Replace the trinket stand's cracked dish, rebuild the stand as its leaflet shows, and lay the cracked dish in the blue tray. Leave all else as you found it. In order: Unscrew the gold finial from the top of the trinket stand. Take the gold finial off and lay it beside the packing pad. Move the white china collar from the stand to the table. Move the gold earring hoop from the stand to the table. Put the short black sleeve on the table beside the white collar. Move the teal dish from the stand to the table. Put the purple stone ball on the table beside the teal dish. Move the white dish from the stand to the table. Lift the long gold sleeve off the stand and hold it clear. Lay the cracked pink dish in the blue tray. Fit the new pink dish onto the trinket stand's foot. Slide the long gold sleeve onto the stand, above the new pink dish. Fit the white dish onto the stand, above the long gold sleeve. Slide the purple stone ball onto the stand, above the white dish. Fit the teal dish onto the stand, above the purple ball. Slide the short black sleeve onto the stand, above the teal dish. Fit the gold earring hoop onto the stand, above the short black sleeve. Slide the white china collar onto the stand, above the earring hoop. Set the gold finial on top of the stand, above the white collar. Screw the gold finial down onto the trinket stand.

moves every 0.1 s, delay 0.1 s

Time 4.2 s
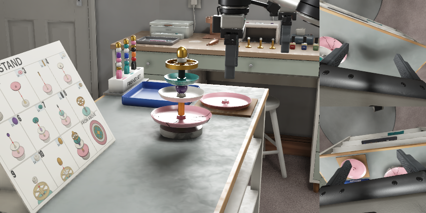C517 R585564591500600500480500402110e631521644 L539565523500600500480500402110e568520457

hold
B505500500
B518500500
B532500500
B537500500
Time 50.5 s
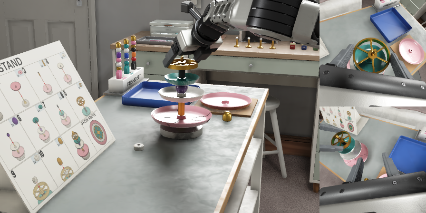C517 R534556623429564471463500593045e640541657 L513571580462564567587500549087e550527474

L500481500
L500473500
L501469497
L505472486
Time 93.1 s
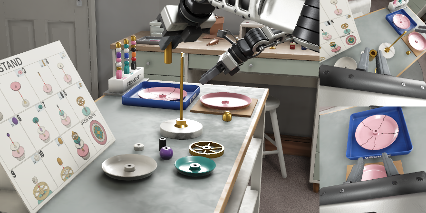C517 R536602649425564514519500598044e643549657 L503552533462564567587500549017e561526435

R550503481500495500500e548499493
R546506481500495500500e545501491 Le500502500
R538510484499496500500e537501490
R521513490499497500500
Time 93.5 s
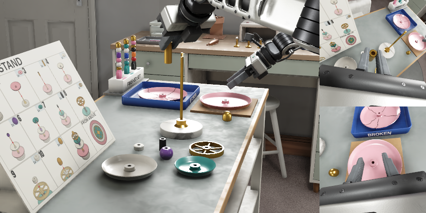C517 R555603642424564510513499599044e663548655 L503552533462564567587500549017e561526436

R506516496500499499500
R499511499
hold
hold
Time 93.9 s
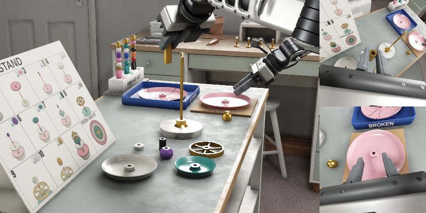C517 R560609639424564508511500599044e667548654 L503552533462564567587500549017e561526436

hold
R493506502
R486512503
R482515503
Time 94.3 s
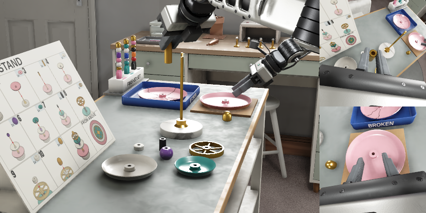C517 R558610640424564508511500599044e665549654 L503552533462564567587500549017e561526436

R483514502
R488511501
R493506501
R497503501
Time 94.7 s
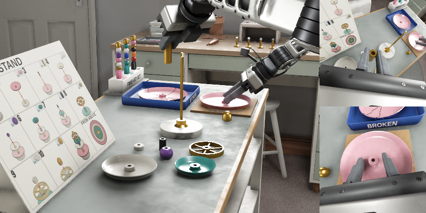C517 R552616641424564508511500599044e656549656 L503552533462564567587500549017e561526436

hold
hold
R500499500500500500468
hold
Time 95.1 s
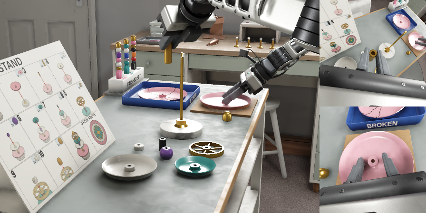C517 R551616641424564508511500599044e655549656 L503552533462564567587500549017e561526436

hold
hold
R500498500
R500488500
R499476498
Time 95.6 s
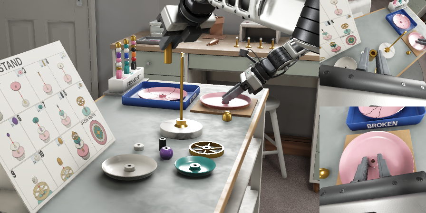C517 R551616641424564508511500599023e655549656 L503552533462564567587500549017e561526436

R495464492500498500500
R491456486500497500500
R486455478500495500500
R483458472500494501500
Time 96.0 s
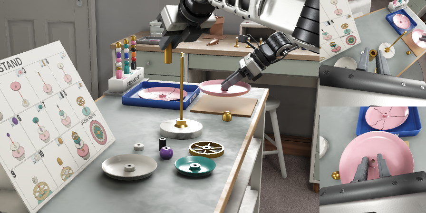C517 R549602638424565507509500600023e657548656 L503552533462564567587500549017e561526436

R481460470500494501500
R481461470500494500500
R481460470500494500500
R481460471500494501500
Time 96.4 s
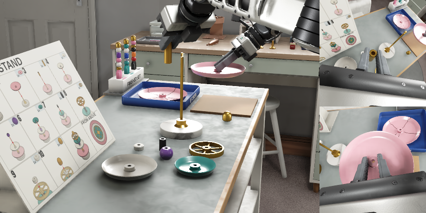C517 R542586627424564501501500600023e648547657 L503552533462564567587500549017e561526436

R481461470500493501500e469483497
R481462469500493500500e467482496
R480463468500494501500e465482493
R478468465500493501500
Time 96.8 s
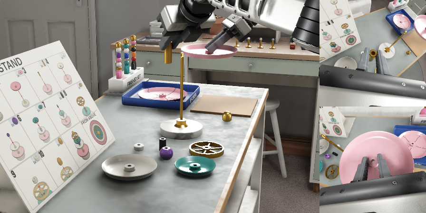C517 R533567612424565492490500599023e634540656 L503552533462564567587500549017e561526436

R476474461500491501500
R475481458500489500500
R473488457500489500500
R474494458500489500500e464490481
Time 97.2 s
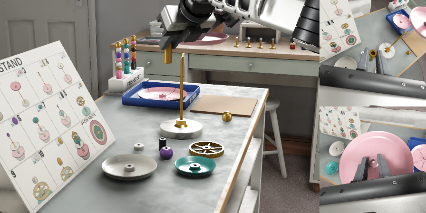C517 R523556595426565482477500597023e618534651 L503552533462564567587500549017e561526436

R478500464499491501500e471494483
R484504473499493501500e479499487
R491510486500496501500e489503494
R497513496
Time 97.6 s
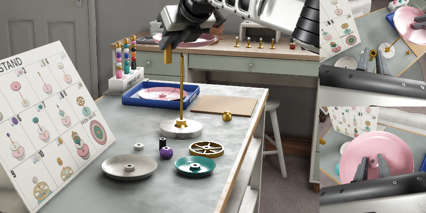C517 R513556580429564472464500593023e605531644 L503552533462564567587500549017e561526436

R500508500
hold
hold
R501502500
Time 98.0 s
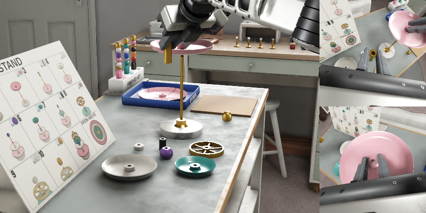C517 R512559578429564471463500593023e604533644 L503552533462564567587500549017e561526436

R501504500
R501506500
R501505500
R501505500
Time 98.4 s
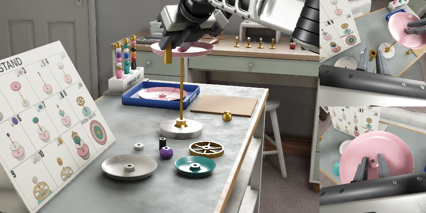C517 R513561578429564471463500593023e604533644 L503552533462564567587500549017e561526436

R500504500
hold
hold
hold
R500510500
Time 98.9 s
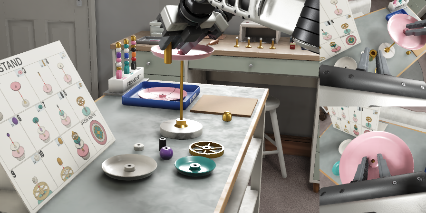C517 R513563578429564471463500593023e604534644 L503552533462564567587500549017e561526436

R500522500
R500535500
R501543500
R501548500e499517501
